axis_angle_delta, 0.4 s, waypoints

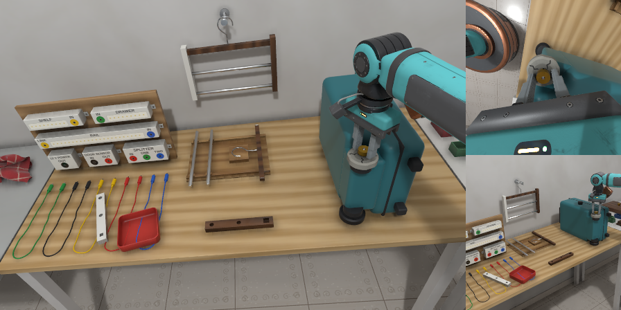R 600 -59 1043, 1 0 -100, 99 12 1, 33. Camera 160 393 1570, 72 -22 -66, -39 -91 -12

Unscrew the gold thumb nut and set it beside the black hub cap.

position: 0.0 0.1 0.0; rotation: 0.00 0.01 -1.00 54.2
